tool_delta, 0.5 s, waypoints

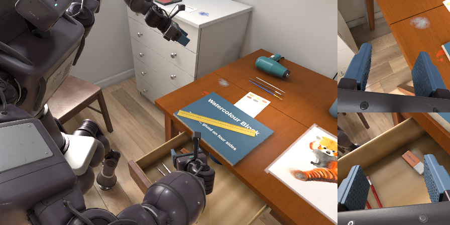R 56 646 480, -21 46 87, 97 1 23, 74. L 73 454 995, 79 60 7, 9 -1 -100, 56. Camera 752, 0 68 73, 100 0 0

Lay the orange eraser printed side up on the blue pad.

R454521554508498495510 L500500500
